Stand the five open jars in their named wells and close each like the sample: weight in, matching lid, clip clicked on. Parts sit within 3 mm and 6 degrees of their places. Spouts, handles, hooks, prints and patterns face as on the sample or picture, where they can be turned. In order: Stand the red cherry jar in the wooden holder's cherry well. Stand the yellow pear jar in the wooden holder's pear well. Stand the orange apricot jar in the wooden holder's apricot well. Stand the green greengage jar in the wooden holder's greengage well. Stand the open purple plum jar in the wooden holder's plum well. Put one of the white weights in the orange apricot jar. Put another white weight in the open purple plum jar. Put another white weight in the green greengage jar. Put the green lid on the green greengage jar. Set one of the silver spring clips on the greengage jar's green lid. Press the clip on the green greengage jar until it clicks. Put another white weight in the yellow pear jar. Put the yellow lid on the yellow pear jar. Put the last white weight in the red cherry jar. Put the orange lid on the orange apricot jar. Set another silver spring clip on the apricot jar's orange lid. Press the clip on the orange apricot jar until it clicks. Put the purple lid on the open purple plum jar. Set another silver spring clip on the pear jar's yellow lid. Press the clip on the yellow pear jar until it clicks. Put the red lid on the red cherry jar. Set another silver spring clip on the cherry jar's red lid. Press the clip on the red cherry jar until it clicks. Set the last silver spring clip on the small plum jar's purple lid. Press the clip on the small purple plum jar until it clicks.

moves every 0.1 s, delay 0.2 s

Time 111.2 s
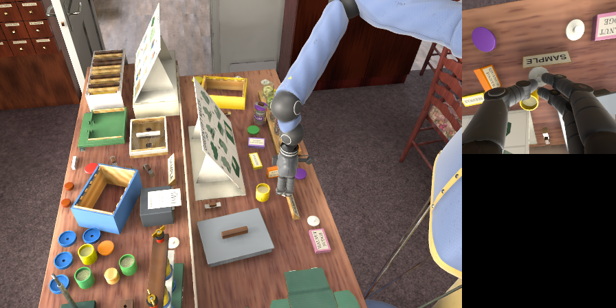C546 R545769477500600499492499400001t500487676i515514678m485508677e592639561

R499488552t500503499e546477525
R500488552e546476523
R500487552
R500487552
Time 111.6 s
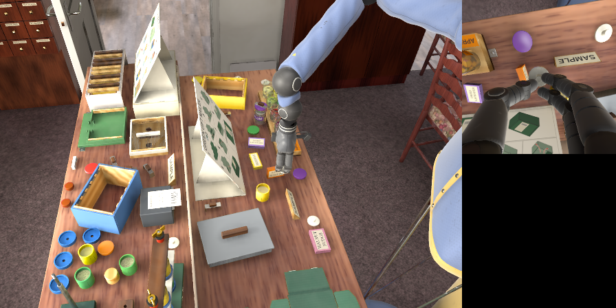C546 R546763499500600499492499400002t500486676i515514678m485508677e608631570

R500487552
R500488552e544482514
R499489550501500499500
R499491547
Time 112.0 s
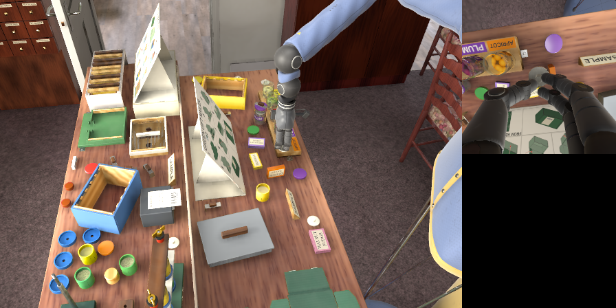C546 R547757521500600499492499400002t500486676i515514678m485508677e623626575

R500499539
R499505529
R499509517
R499509508
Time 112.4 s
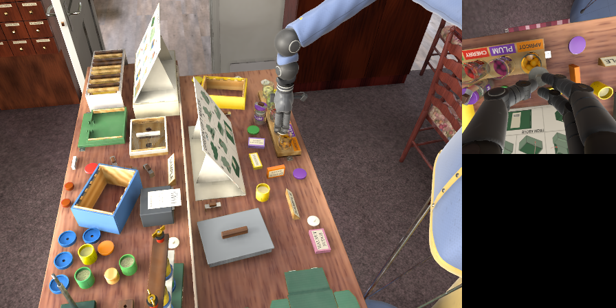C546 R547756538500600499492499400002t500486676i515514678m485508677e630624577

R499506503
hold
hold
hold
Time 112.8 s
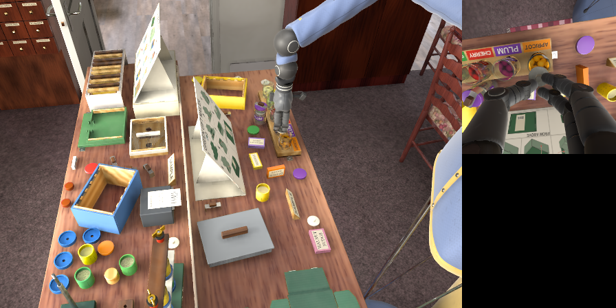C546 R547758540500600500492500400002t500486676i515514678m485508677e631625577

hold
R504504500
R509506500
R510512500e527497506
R507516500
R502515500
